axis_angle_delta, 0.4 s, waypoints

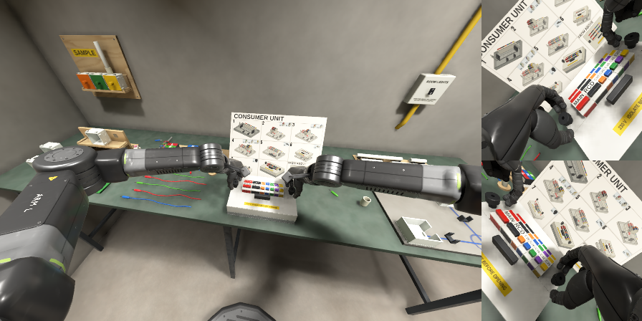R 516 -113 86, 0 0 -100, 95 31 -1, 40, tips 15 19 125, 24 74 125, 6 74 125, -10 40 66, -22 40 59. L 517 113 87, 0 0 -100, -95 31 0, 41, tips 16 -18 125, 24 -74 125, 6 -74 125, -10 -40 66, -21 -39 59. Base. Head 10 39. Camera 88 14 574, 75 13 -65, 17 -99 0

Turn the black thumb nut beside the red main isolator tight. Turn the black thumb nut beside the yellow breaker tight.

right position: 1.5 1.0 0.0; rotation: 0.86 -0.44 0.26 0.1; thumb: 0.0 0.0 0.0; index: 0.0 0.0 0.0; middle: 0.0 0.0 0.0; ring: 0.0 0.0 0.0; little: 0.0 0.0 0.0
left position: 1.7 -0.3 0.0; gripper: 4.1; thumb: 0.0 0.0 0.0; index: 0.0 0.0 0.0; middle: 0.0 0.1 0.0; ring: 0.0 0.1 -0.1; little: 0.0 0.0 0.0
base: 0.0 0.0 0.0
head: -0.1 0.0
